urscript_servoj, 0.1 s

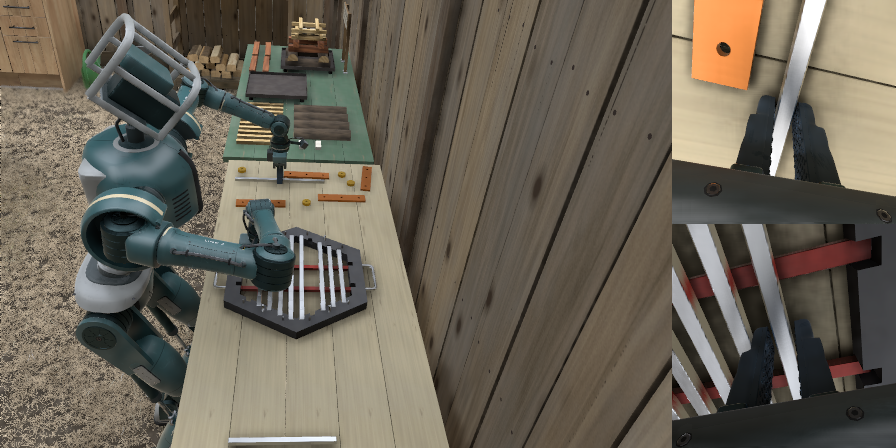R joints 86 14 -104 115 -101 78 12, 310 7 27, 0 0 -100, -100 -1 0, 18. L joints 68 92 -89 97 88 -70 6, 344 531 13, 0 0 -100, 1 -100 0, 15. Torso joints 373. Base. Camera 391 -1133 1037, 8 80 -59, 100 -5 7
servoj([1.4932, 0.2381, -1.8142, 2.0025, -1.7544, 1.3684, 0.2101]) # right
rq_move(214) # right
servoj([1.1952, 1.5983, -1.5478, 1.6910, 1.5397, -1.2152, 0.1079]) # left
rq_move(220) # left
set_torso([0.373])
set_base([0.000, 0.000, 0.0000])

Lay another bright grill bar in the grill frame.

rq_move(255) # left
set_base([0.000, 0.000, -0.0001])
